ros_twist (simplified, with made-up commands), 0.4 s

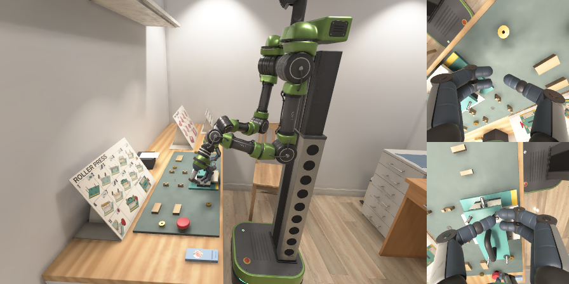R 422 56 964, 1 0 -100, -100 9 -1, 4, tips 0 -12 129, 12 9 131, -12 9 131. L 455 292 954, 1 -1 -100, 70 72 0, 16, tips 0 18 129, 12 -16 130, -12 -16 131. Base. Camera 381 1142 1510, 2 -93 -37, -100 -4 3

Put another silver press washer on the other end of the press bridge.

right_twist: {linear: {x: 0.000, y: -0.001, z: -0.014}, angular: {x: 0.00, y: 0.00, z: 0.00}}
right_gripper: {position: 0.000}
right_thumb: {thumb_x: 0.000, thumb_y: 0.000, thumb_z: 0.000}
right_index: {index_x: 0.000, index_y: 0.000, index_z: 0.000}
right_middle: {middle_x: 0.000, middle_y: 0.000, middle_z: 0.000}
left_twist: {linear: {x: 0.000, y: 0.000, z: 0.000}, angular: {x: 0.00, y: 0.00, z: 0.00}}
left_gripper: {position: 0.017}
left_thumb: {thumb_x: 0.000, thumb_y: 0.000, thumb_z: 0.000}
left_index: {index_x: 0.000, index_y: 0.000, index_z: 0.000}
left_middle: {middle_x: 0.000, middle_y: 0.000, middle_z: 0.000}
cmd_vel: {linear: {x: 0.000, y: 0.000}, angular: {z: 0.000}}
